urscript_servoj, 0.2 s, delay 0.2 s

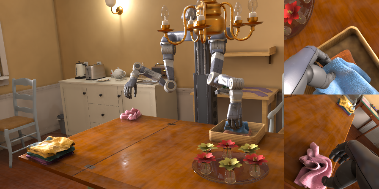R joints -22 22 70 114 10 -100 -54, 409 -342 923, 0 0 -100, 99 12 0, 47, tips 15 16 125, 21 78 125, 4 78 126, -13 78 122, -27 80 110. L joints 24 54 32 42 -19 -81 -36, 519 498 840, -43 -7 -90, -89 -15 44, 4, tips 12 -42 122, 20 -60 125, 3 -62 126, -13 -56 122, -27 -55 109. Torso joints 628. Base. Camera 2021 1115 1362, -75 -63 -19, -63 77 -7
servoj([-0.3871, 0.3808, 1.2210, 1.9848, 0.1824, -1.7461, -0.9359]) # right
rq_move(130) # right
set_thumb([0.015, 0.016, 0.125]) # right
set_index([0.021, 0.078, 0.125]) # right
set_middle([0.004, 0.078, 0.126]) # right
set_ring([-0.013, 0.078, 0.122]) # right
set_little([-0.027, 0.080, 0.110]) # right
servoj([0.4163, 0.9349, 0.5636, 0.7273, -0.3319, -1.4215, -0.6227]) # left
rq_move(244) # left
set_thumb([0.012, -0.042, 0.122]) # left
set_index([0.020, -0.060, 0.125]) # left
set_middle([0.003, -0.062, 0.126]) # left
set_ring([-0.013, -0.056, 0.122]) # left
set_little([-0.027, -0.055, 0.109]) # left
set_torso([0.628])
set_base([0.000, 0.000, 0.0000])

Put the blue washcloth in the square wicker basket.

rq_move(129) # right
set_middle([0.004, 0.077, 0.126]) # right
set_ring([-0.013, 0.079, 0.122]) # right
set_little([-0.027, 0.080, 0.109]) # right
servoj([0.4360, 0.9760, 0.5531, 0.6202, -0.3427, -1.3610, -0.5968]) # left
rq_move(255) # left
set_thumb([0.021, -0.079, 0.100]) # left
set_index([0.020, -0.034, 0.113]) # left
set_middle([0.005, -0.046, 0.119]) # left
set_ring([-0.012, -0.054, 0.122]) # left
